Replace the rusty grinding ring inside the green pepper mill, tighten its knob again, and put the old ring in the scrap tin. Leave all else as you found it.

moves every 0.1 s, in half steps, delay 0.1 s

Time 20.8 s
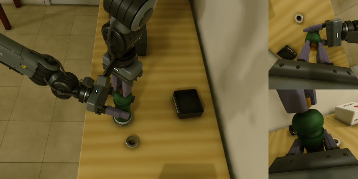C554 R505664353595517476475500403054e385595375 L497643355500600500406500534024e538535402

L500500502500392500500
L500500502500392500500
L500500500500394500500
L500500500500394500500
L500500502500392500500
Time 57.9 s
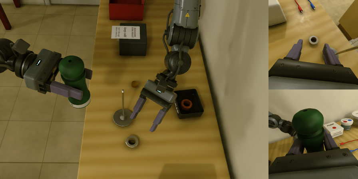C554 R477619341595517476475500403054e338585354 L511668340453564439420499561062e540558423

L498500498500502500500
L500500500
hold
L498502498
L492514490
L485528481
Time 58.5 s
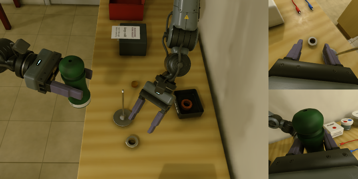C554 R477618341595517476475500403054e338585354 L511670339453564439421499561062e538559422

L477544470
L474550463498500498493
L475542467
L482530477
L492514486
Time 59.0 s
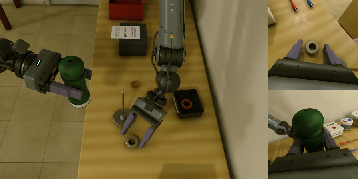C554 R477618341595517476475500403054e338585354 L504681331453564439421500561058e524571415

hold
hold
L502500500500500500460
L500500500500500500460
L500500500500500500460
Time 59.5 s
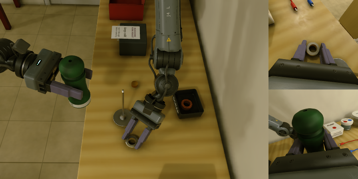C554 R477618341595517476475500403054e338585354 L504681330454564439421500561039e523571415

hold
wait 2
L500482500
L500462500500498500500
L504438503500494500500
L501422508500488502500
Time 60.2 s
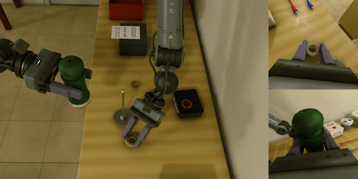C554 R477618341595517476475500403054e338585354 L504676331455565439420501560038e532564417

L500416514500480502500
L497416520500472500500
L494418521500468500500
L496420522500468502500
L496422524500468502500
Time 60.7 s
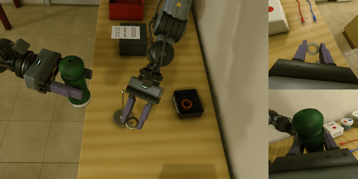C554 R477618341595517476475500403054e338585354 L504653336471565430408501539038e547549430

L496424526500468500500e525468543
L491434531500468500500e518478538
L488446536498468502500e510492536
L480464543498468502500
L478480547500472500500
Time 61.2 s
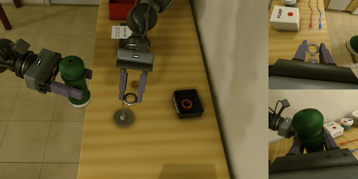C554 R477618341595517476475500403054e338585354 L502635344493564424400500508038e552545441

L481492539500478500500
L485498528500486500500
L491500515500492500500
hold
hold
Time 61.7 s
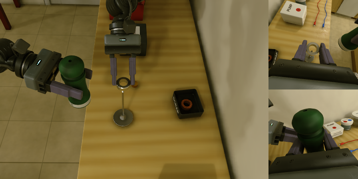C554 R477618341595517476475500403054e338585354 L498633353505564424400500493038e550548444

hold
L500520500
L500546500498502500500
L498572500
L498590500
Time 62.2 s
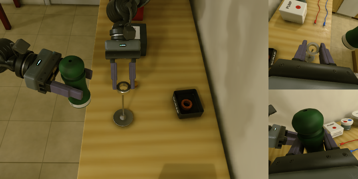C554 R477618341595517475475500403054e338585354 L498645352505564423400500494038e548554442

L500602500e463552469
L500606502e459554468
L500598500
L500586502
L502562502
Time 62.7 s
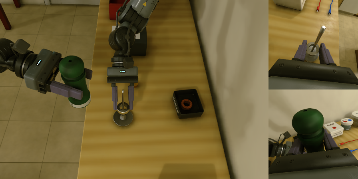C554 R477618341595517476475500403054e338585354 L498670352504564423400500494038e536568435

L502542500
L500532498
L500526500502500498514
L500516502
L502504500500500500500
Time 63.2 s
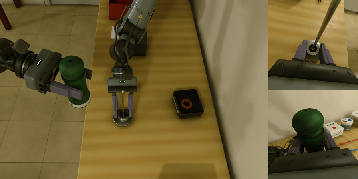C554 R477618341595517476475500403054e338585354 L498679352505564424400500494038e531573434

hold
hold
L500500500
L500498502500500500503
L500490512
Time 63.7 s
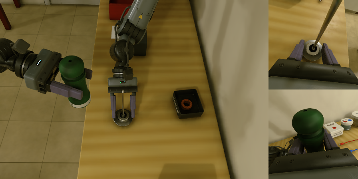C554 R477618341595517476475500403054e338585354 L498678353505564423400500494055e531573434

L500480524500500500504
L500470536
L497462542
L497466538
L497478528
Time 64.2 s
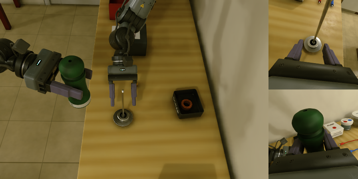C554 R477618341595517476475500403054e338585354 L498671362505564424400500494059e538568440

L498490514
L499496504500500500503
hold
hold
hold
